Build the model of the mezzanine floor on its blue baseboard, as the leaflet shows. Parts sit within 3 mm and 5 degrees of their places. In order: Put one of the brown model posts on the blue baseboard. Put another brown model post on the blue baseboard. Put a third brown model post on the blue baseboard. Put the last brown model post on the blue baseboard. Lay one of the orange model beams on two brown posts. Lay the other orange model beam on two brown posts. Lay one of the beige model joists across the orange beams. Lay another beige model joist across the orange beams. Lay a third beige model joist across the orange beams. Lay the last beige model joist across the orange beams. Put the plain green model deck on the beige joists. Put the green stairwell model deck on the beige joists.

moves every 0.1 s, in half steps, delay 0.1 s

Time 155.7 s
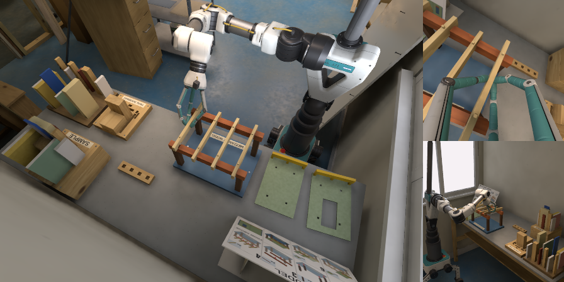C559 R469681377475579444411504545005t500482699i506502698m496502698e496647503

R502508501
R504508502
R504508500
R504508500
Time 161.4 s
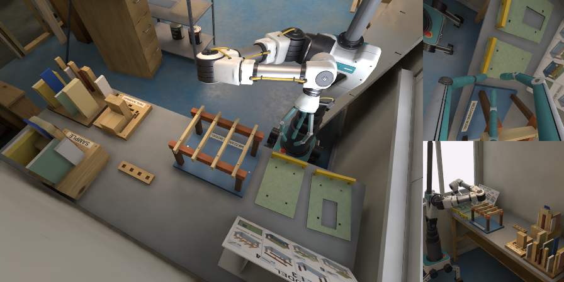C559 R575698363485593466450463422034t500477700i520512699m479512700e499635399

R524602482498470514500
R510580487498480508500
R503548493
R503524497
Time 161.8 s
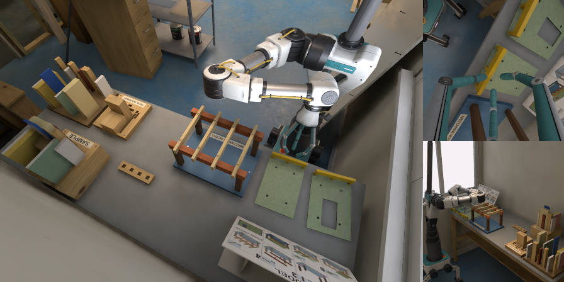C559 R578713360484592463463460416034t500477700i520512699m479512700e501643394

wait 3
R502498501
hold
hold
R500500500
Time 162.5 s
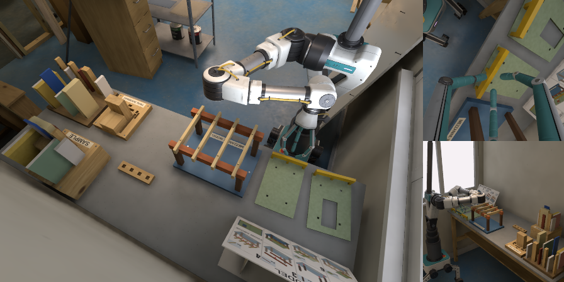C559 R577714360484592463464460416034t500477700i520512699m479512700e501644394

hold
hold
hold
hold
R502512496499500502500
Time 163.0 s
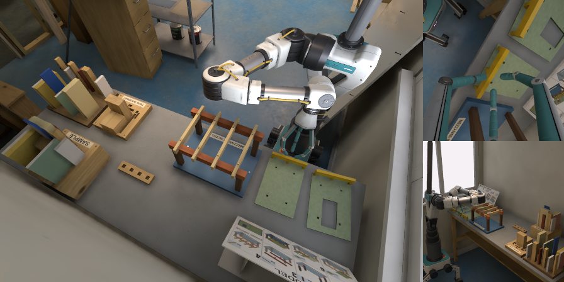C559 R577714360484592463464460416034t500477700i520512699m479512700e501644395

R502526492
R501540489
R500544491
R499542493
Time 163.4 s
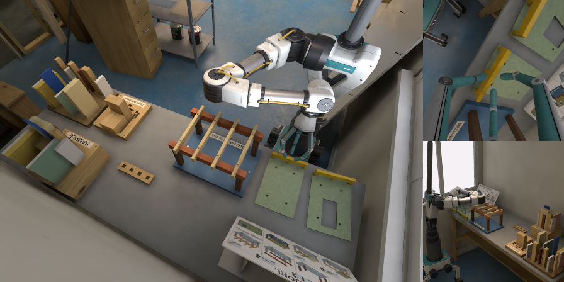C559 R577719358484591463464459416034t500477700i520512699m479512700e501647394

R500534496
R500524496
hold
hold
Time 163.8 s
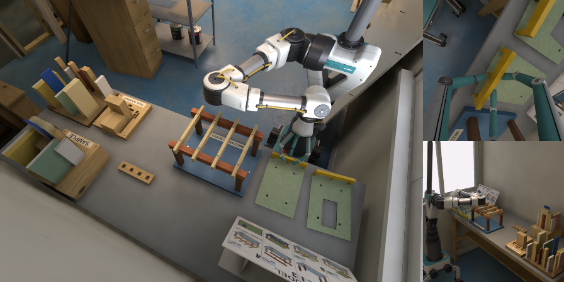C559 R576724357484591463464459416034t500477700i520512699m479512700e501650394

Rt500503500i498499500m503498500
R504498502t500505500i496498500m505497500
Rt500505500i496498500
Rt500505500i496498500m505497500
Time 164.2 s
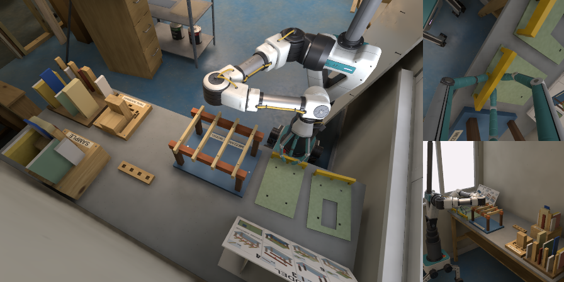C559 R576724357484591463464459416025t500482699i517510699m484509700e501650394

Rt500505500i496497500m505497500
Rt500505500i496497500m505497500
Rt500500499i495497500m506496500
Rt500499499i495496499m506496499
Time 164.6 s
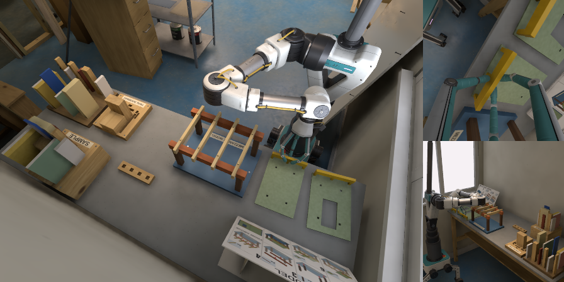C559 R576724357484591463464459416018t500484700i513509700m488508701e501650394

Ri495496500m507495499
Ri495496500m506495499
Rt500500501i495496499m506495499
Ri494496499m506495499
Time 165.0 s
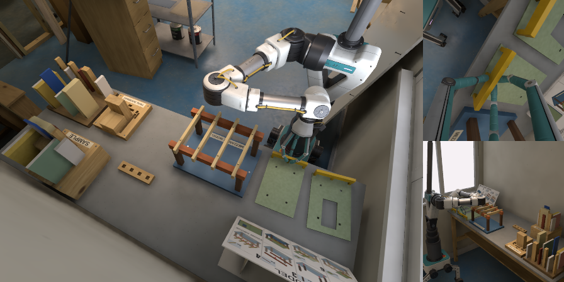C559 R576724357484591463464459416012t500481700i508506700m493505701e501650394

Rt500501500i494496499
Rt500503499i498498499m502497499
Rt500518494i482489491m519488490
Rt500532487i466479479m536478478
Rt500541481i455473468m547472466
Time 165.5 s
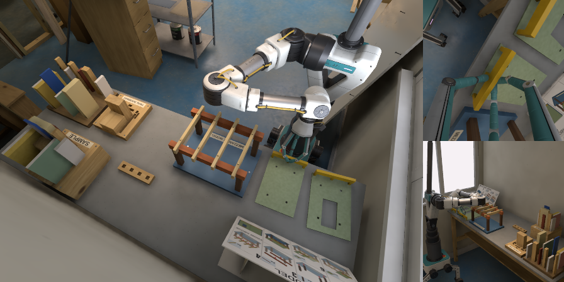C559 R576724357484592463464460416006t500483699i504504699m497504700e501650394

hold
R502496501
R502488501
R502478501
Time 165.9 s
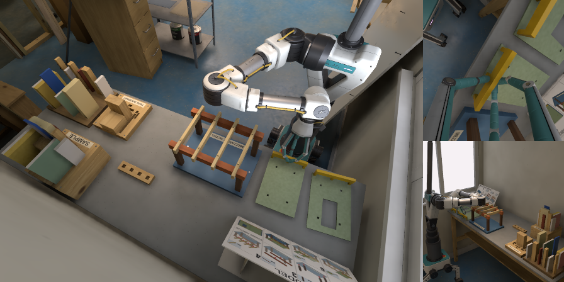C559 R576724357484592463464460416004t500485698i504505699m497504700e501650395

R504468502
R504462500
R504460500497502501500
R503464499
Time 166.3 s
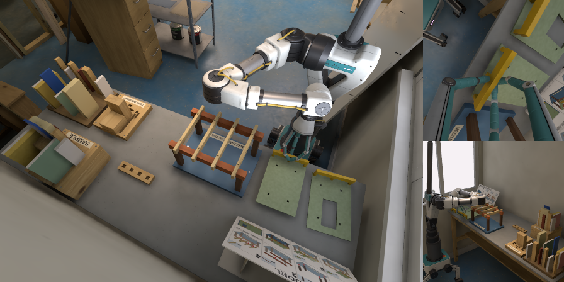C559 R576719357484592463464460416004t500485698i504505699m497504700e501647395

R502474501
hold
hold
R504496502
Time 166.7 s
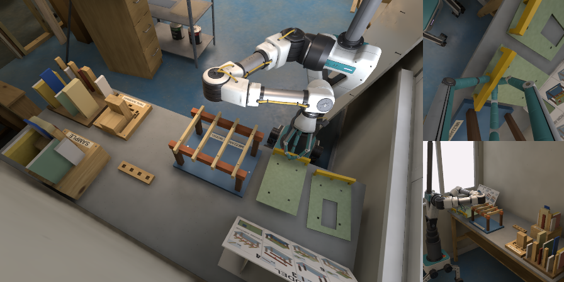C559 R576716357483591463463459416004t500485698i504505699m497504700e501645395

hold
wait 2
R502478501
R502454501
R502420501
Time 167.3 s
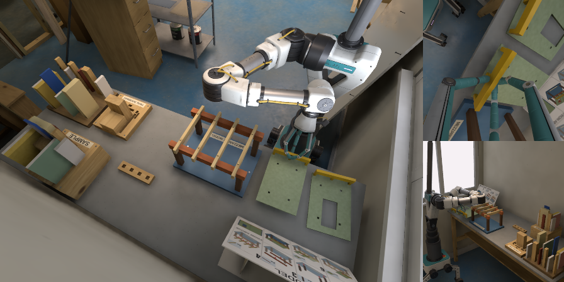C559 R576716357483591463463459416004t500485698i504505699m497504700e501645395

R502392501
R497370503499502502500
R490360507e491398544
R482356511502502501500e486388564
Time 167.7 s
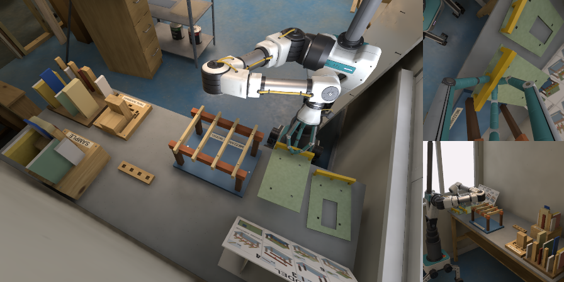C559 R576701357483591463463459416004t500485698i504505699m497504700e501637396

R471356515500502500500
R454362523500504500500e468428593
R436374530e459440618
R415392536500504500500e450460638
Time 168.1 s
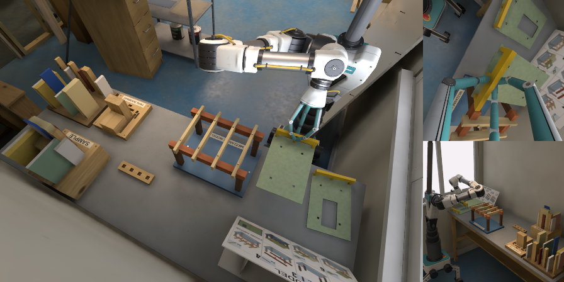C559 R570677360483592464462460417004t500485698i504505699m497504700e497618411

R400410545e448490643
R387434550502502501500e441522649
R377456554502502501500
R371476556
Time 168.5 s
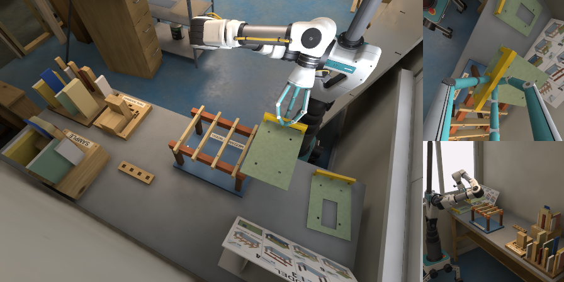C559 R554663367483592465460461417004t500485698i504505699m497504700e489618434

R371490556501504503500
R387510550
R409524540
R442536526
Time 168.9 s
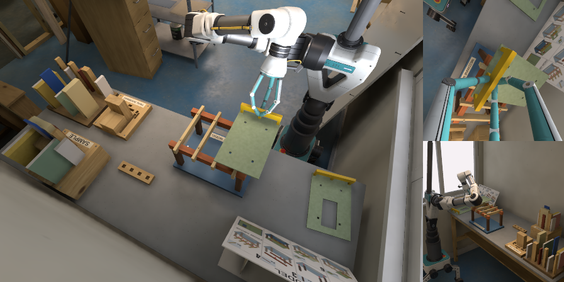C559 R534662375482592466459461417004t500485698i504505699m497504700e484629455

R472538514
R491530505
hold
hold
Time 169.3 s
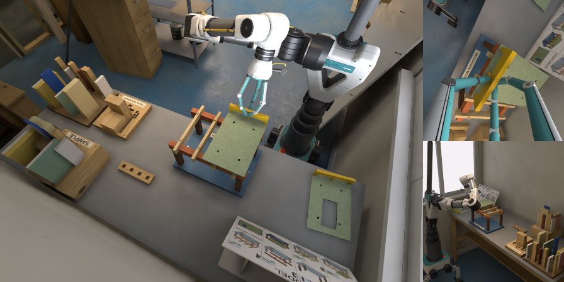C559 R528668378482592466459461417004t500485698i504505699m497504700e483633460

hold
hold
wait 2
Re502500514
R506496501
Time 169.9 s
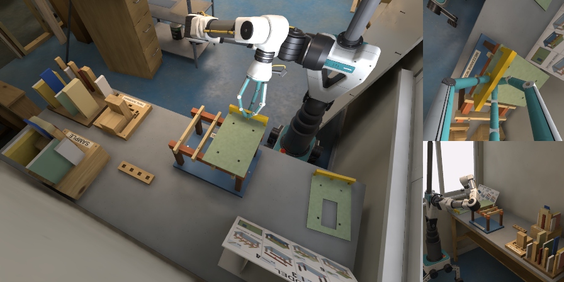C559 R528669378482592466459461417004t500485698i504505699m497504700e483633460

hold
hold
hold
hold
R504498502
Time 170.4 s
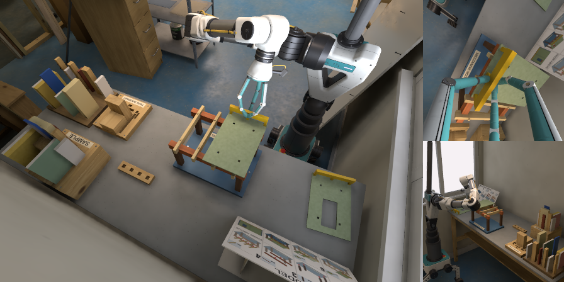C559 R528669378482592466459461417004t500485698i504505699m497504700e483632460

R504500502
R502504501
R502506501
R502508501
R502508501
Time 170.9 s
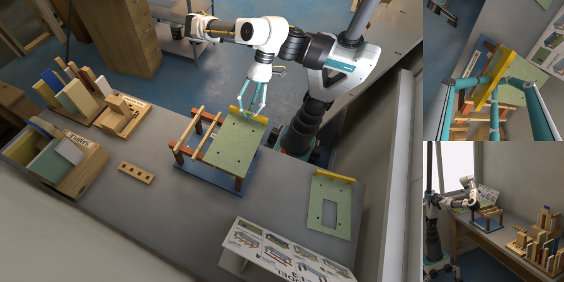C559 R528670378482592466459461417004t500485698i504505699m497504700e483633461

R502508501
R502506501
R504506502
R504508502
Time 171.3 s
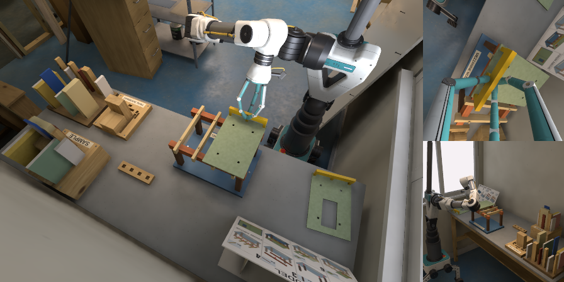C559 R528672378482592466459461417004t500485698i504505699m497504700e483634462

R504508502
R502508501
R504506502
hold
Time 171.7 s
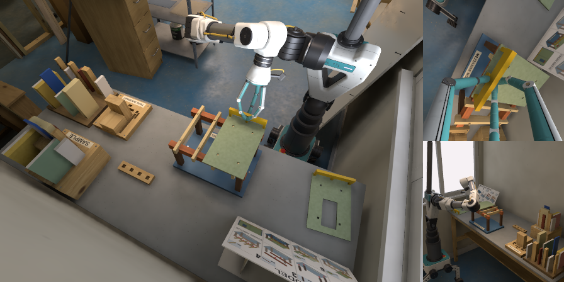C559 R528674378482592466459461417004t500485698i504505699m497504700e483635462

R504500500
R504500500500500500500
hold
hold
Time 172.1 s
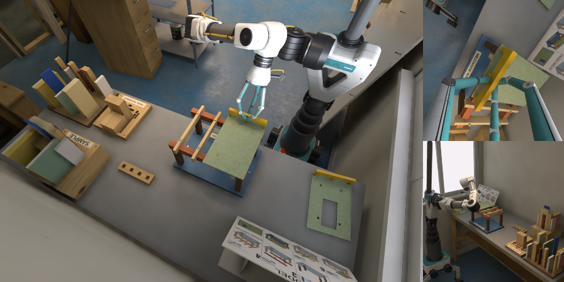C559 R528674378482592466459462417004t500486697i504505699m497505700e483635462

R504496502
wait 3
R503498499t500535485i459473472m543472470
Rt500521492i476483485m524483484
Rt500501499i503499497m496499496
Rt500492502i517506501m482507500
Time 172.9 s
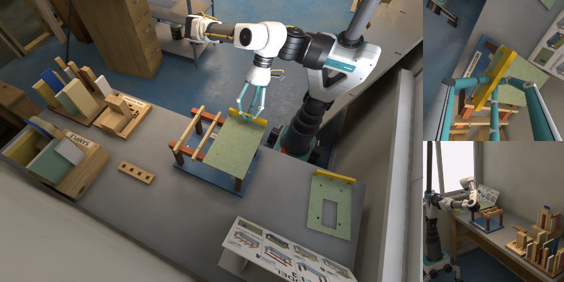C559 R528674378482592466459462417007t500484698i504506698m496505698e483635462

Rt500491502i517506502m482506501
Rt500492502i515506502m485506502
R504498502t500498500i505502500m496502500
Rt500501500i501500500
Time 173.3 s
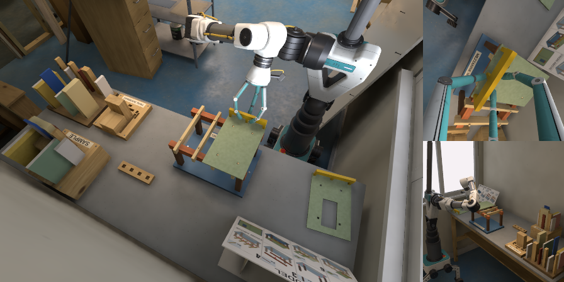C559 R528674378482592466459461417037t500475700i523512699m478512699e483635462

Ri498499500m501500500
Rm501500500
Rm502500500
Rm501500500
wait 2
R505478502
R506460505
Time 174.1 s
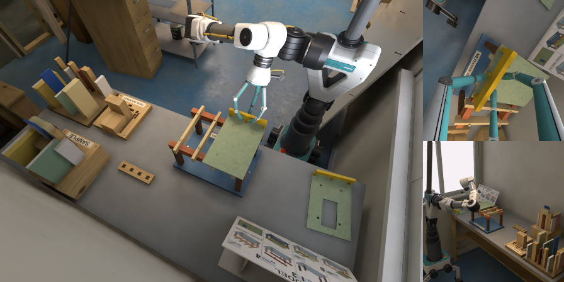C559 R528674378482592466459461417034t500476700i521511699m479512699e483635462

R513442506
R521438503
R545448492
R575464479500498500500
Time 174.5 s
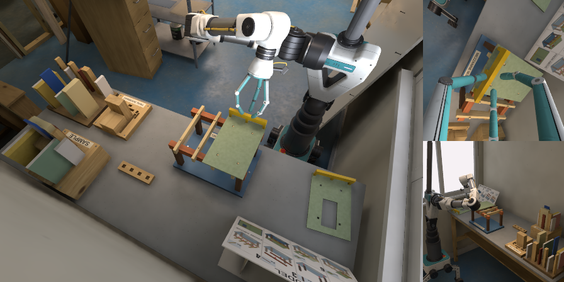C559 R530665378482592466459461417034t500476700i521511699m479512699e483631458

R604484464500496500500e515448399
R626502456
R634518451500496500500
R637528450498494499500
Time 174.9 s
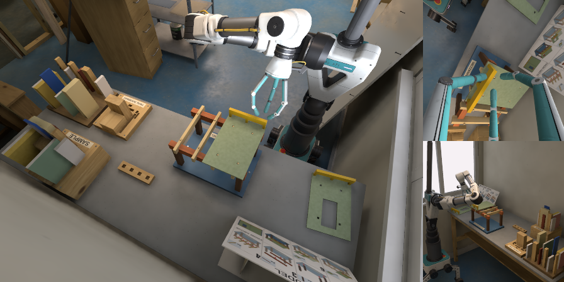C559 R547664372482592466461461417034t500476700i521511699m479512699e487621438

R638536449e555460360
R637542450498494499500
R635546450498494499500
R633548449498494499500
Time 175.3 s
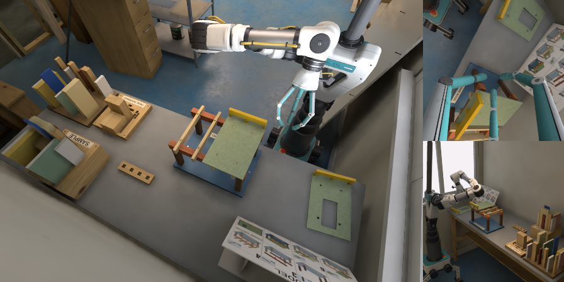C559 R569670363483592465463461416034t500476700i521511699m479512699e497614414

R631552450499494497500
R628558451499494497500e591496383
R628562451498494499500
R625566452498494499500
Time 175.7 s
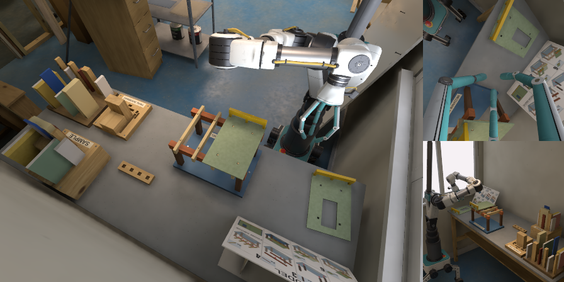C559 R589679355485592464465461415034t500476700i521511699m479512699e513612393

R624572451498492499500
R619576451
R612584452496494498500
R605592453496494498500
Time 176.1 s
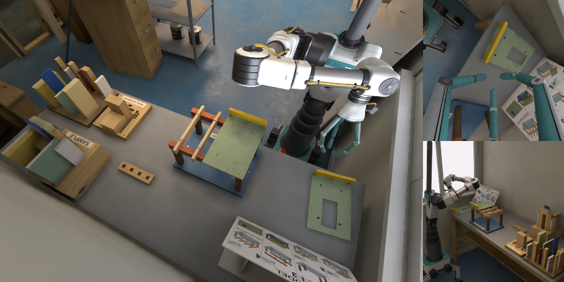C559 R607691346486592463468461414034t500476700i521511699m479512699e530616376

R590600457
R572604463498494499500
R546594472
R524576482
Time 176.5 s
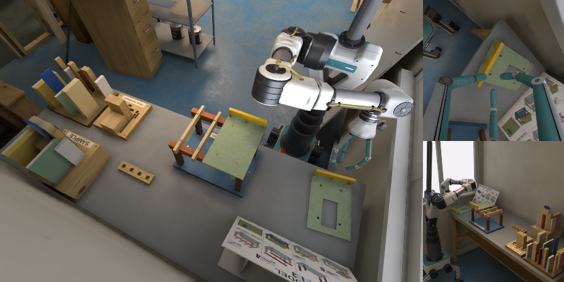C559 R620707340487592462470460413034t500476700i521511699m479512699e543624367

R509548491
hold
hold
hold
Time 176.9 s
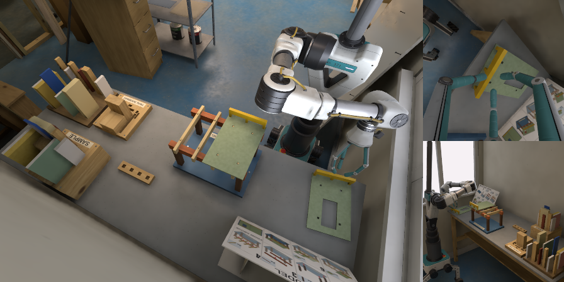C559 R621714338487591462471460413034t500476700i521511699m479512699e544628366

hold
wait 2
R501512498
R497528497
R496542494
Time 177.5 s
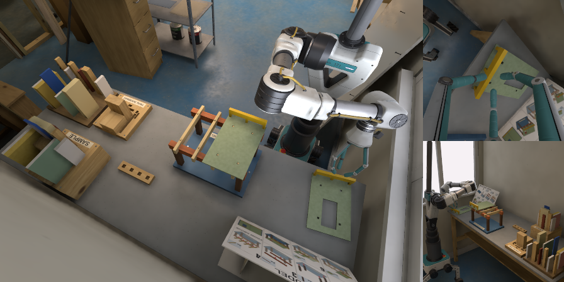C559 R620715338487591462471459413034t500476700i521511699m479512699e543628366

R496546494
R499542493
R500536496
R502524496
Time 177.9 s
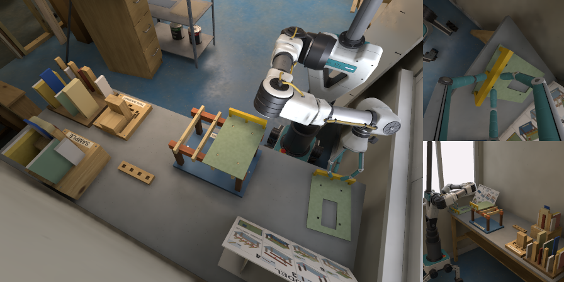C559 R620722337487591462471459413034t500476700i521511699m479512699e543632365

R503512499500498500500
hold
Rt500503500i497499500m502499500
Rt500505500i495498500m504498500
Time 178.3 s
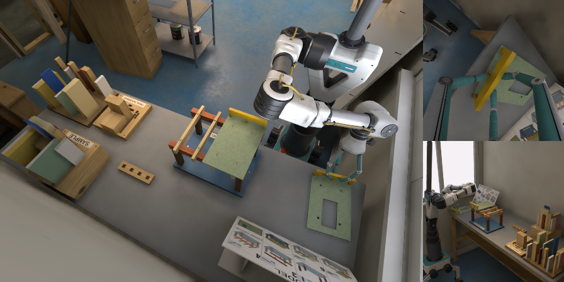C559 R620724337488591461471460413033t500477700i520511699m480512699e543633365

Rt500505500m504498500
Rt500505500i496498500m504498500
Rt500505500i496497500m504498500
Rt500505500i496497500m504498500
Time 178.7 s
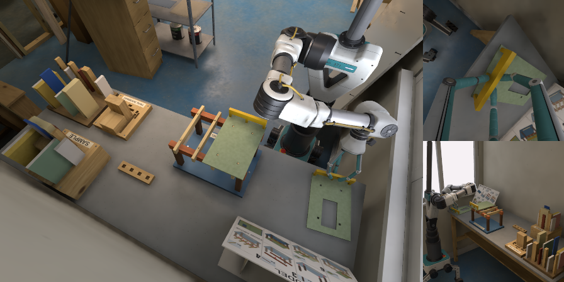C559 R620724337488591461471460413021t500484700i515509700m485509699e543633365

Rt500500499i495497500m504497500
Rt500500499i495496499m504497500
Ri494496499m504496500
Rt500501500i495496499m504496500
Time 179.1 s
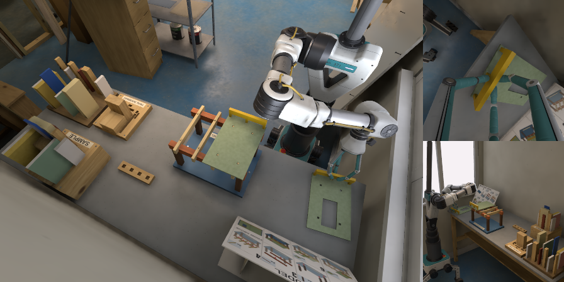C559 R620724337488591462471460413016t500483699i511507700m489507700e543633365

Rt500501500i495496500m505496500
Ri495496499m506496499
Rt500501500i495496499m506496499
Ri498497499m503497499
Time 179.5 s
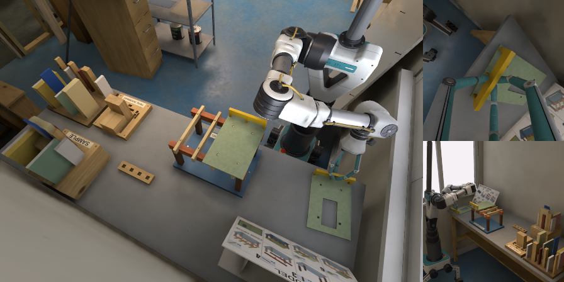C559 R620724337488591462471460413011t500481700i507505700m494505700e543633365

Rt500516495i482488491m518488491
Rt500530487i465478479m534479479
Rt500540481i455472468m545472468
hold
R502496501
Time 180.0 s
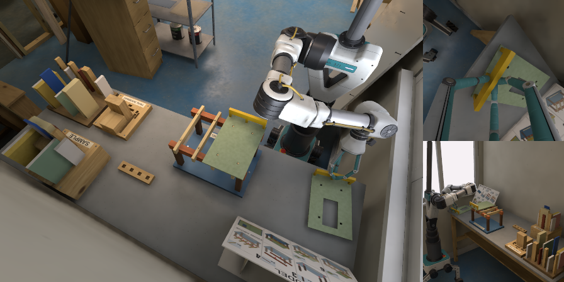C559 R620724337488592462471460413005t500485698i503505699m497505699e543633365

R502488501m543472469
R502478501
R502468501
R504464502
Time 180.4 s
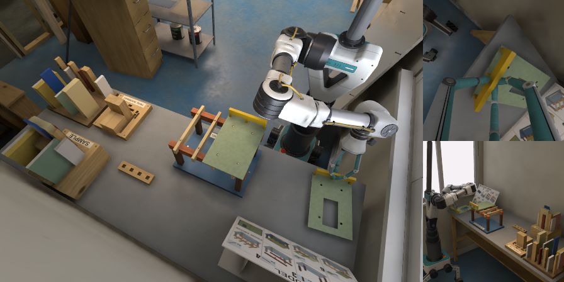C559 R619722337488592462471460413005t500486698i503505699m497505699e543632365

R504462502
R504464502
hold
R502486501
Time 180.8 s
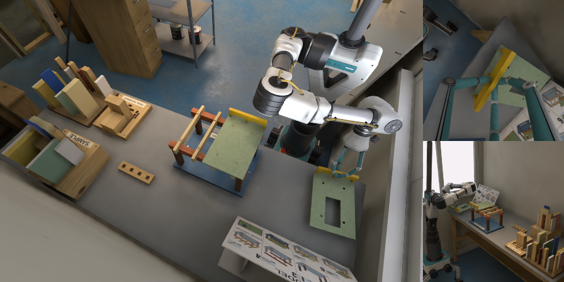C559 R620717337488592462471460413005t500486698i503505699m497505699e542629366

hold
hold
hold
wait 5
R502478501
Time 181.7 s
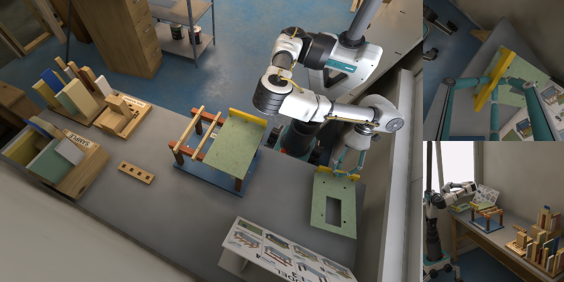C559 R619716337488592462471460413005t500486698i503505699m497505699e542629366

R501454498
R498420490499502502500
R492394483
R486374474
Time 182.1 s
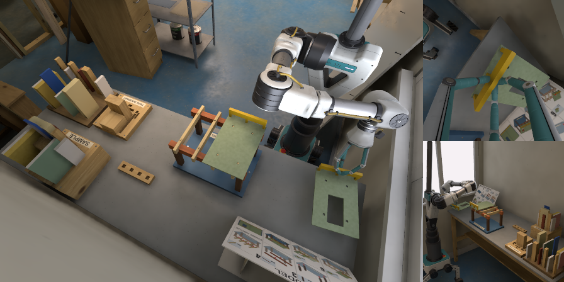C559 R619707335487592462471460413005t500486697i503505699m497505699e541624368

R476364471500502500500
R461362475500504500500
R444366483
R424376494500504500500
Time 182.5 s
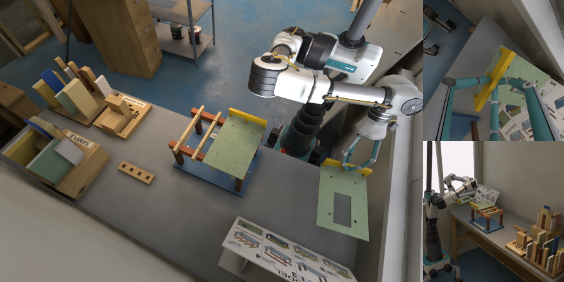C559 R613685331487592463470460413005t500486697i503505699m497505699e535615374

R407388506
R391406516500504500500
R382422527
R375438537500504500500
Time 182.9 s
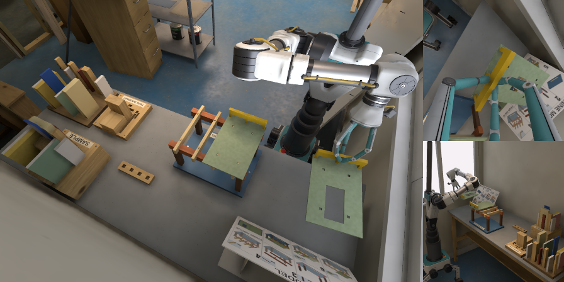C559 R597670333487592463468461414005t500486697i503505699m497505699e522610385

R369452546e394506603
R367464549500504500500e397514609
R367474556501504503500
R368484558501504503500
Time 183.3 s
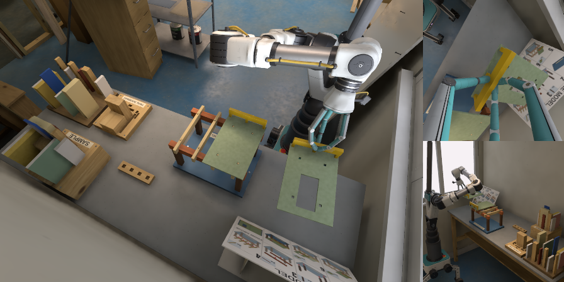C559 R575663341487592463466461414005t500486697i503505699m497505699e505612402

R368488558502504501500
R367494560502504501500
R367496560502504501500e425550635
R369498561e438546641
